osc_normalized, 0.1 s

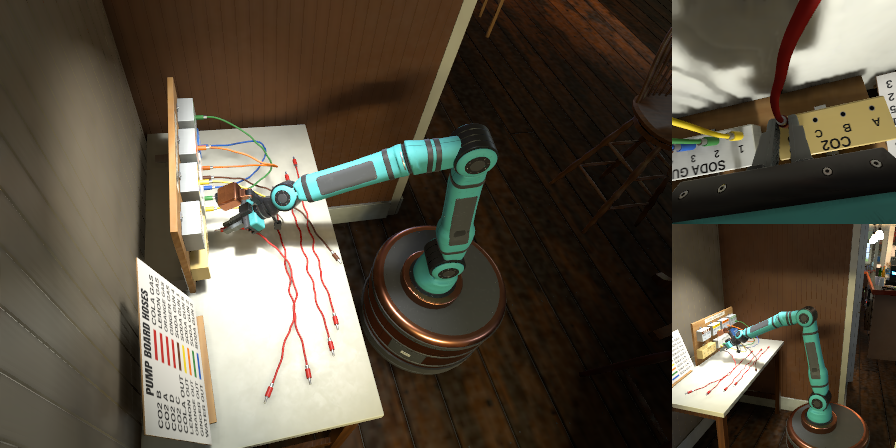R 854 -159 84, 82 -7 -57, 8 100 1, 13. Camera 908 648 1229, -28 -52 -81, -94 31 12

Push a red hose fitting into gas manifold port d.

[0.000, 0.000, 0.000, 0.000, 0.000, 0.000, 0.99]
